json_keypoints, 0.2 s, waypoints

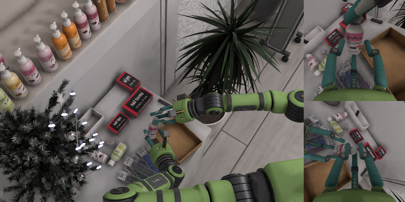R 436 375 813, 14 86 -49, 54 35 76, 25. L 399 395 740, 88 18 -43, 26 -95 15, 56. Camera -92 440 1891, 49 -5 -87, -15 -99 -3
{"right": {"points": [418.9, 272.2, 872.4, 424.1, 367.3, 796.1, 448.4, 382.9, 830.2]}, "left": {"points": [293.0, 373.9, 791.8, 409.1, 359.3, 745.6, 389.2, 431.4, 734.5]}}

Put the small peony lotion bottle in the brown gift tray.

{"right": {"points": [418.7, 272.2, 872.4, 426.9, 369.2, 800.4, 445.1, 380.9, 826.0]}, "left": {"points": [287.2, 372.8, 793.6, 403.4, 358.3, 747.6, 383.5, 430.3, 736.6]}}
